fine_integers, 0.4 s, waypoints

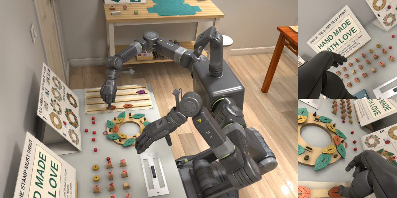R 549 -150 885, 1 4 -100, 41 91 4, 23, tips 15 20 125, 15 74 126, 6 43 74, -9 40 66, -22 39 60. L 425 384 1108, 2 0 -100, -100 0 -2, 96, tips 15 12 123, 21 -106 124, 4 -106 125, -13 -107 122, -28 -104 102. Base. Camera 597 1097 1898, -16 -77 -62, -98 17 3
54943,-14953,88491,6505,30663,643,2309,1500,2037,12460,1513,7367,12587,620,4325,7430,-943,4026,6558,-2155,3930,5950,42499,38368,110846,-22112,22101,-289,9600,1508,1198,12309,2108,-10567,12423,399,-10621,12529,-1253,-10688,12155,-2813,-10439,10221,0,0,0

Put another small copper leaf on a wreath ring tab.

55033,-17722,87173,2546,31245,415,2292,1513,2085,12461,1505,7250,12580,617,4336,7452,-947,4026,6564,-2142,3931,5961,42481,38397,110879,-22100,22089,-280,9600,1508,1197,12309,2108,-10567,12423,399,-10621,12529,-1252,-10688,12155,-2813,-10439,10221,-28,53,1
